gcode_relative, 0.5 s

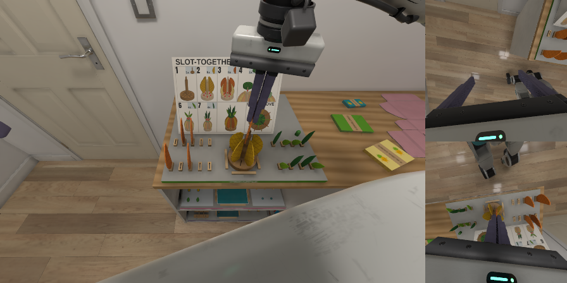R 365 -197 286, 1 1 -100, 57 82 1, 2. L 434 357 330, 0 0 -100, 0 -100 0, 128. Base. Head -18 52. Camera 141 -23 530, 58 -19 -79, -31 -95 0

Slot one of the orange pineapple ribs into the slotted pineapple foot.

T1 G91 G1 X-0.5 Y-3.8 Z-99.7 A0.1 B0.1 C-0.4 S0.0
